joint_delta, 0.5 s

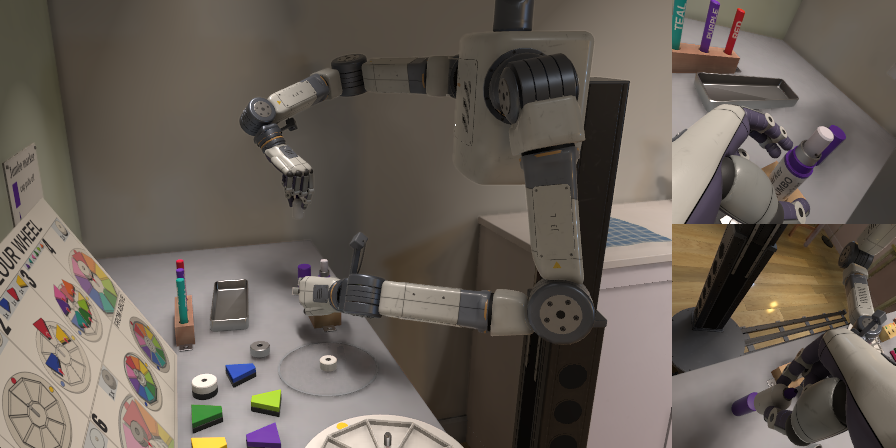R joints 90 41 -106 88 -52 82 75, 473 -171 221, 0 0 -100, -80 59 0, 10, tips 16 30 125, 16 65 125, 7 45 63, -10 43 56, -22 42 51. L joints -10 17 -19 103 72 -41 6, 409 10 78, -13 -89 -44, -99 15 0, 51, tips 15 -14 124, 23 -79 125, 6 -80 125, -10 -41 66, -22 -39 60. Torso joints 888. Camera 386 1118 568, 0 -95 -30, -100 0 0

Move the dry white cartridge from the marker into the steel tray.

R504592501526507411619490t502518495i502483495m500499501r500499500l501500500 L500539530573487464578501t500500500i500500500m500499500r500500499l500500500
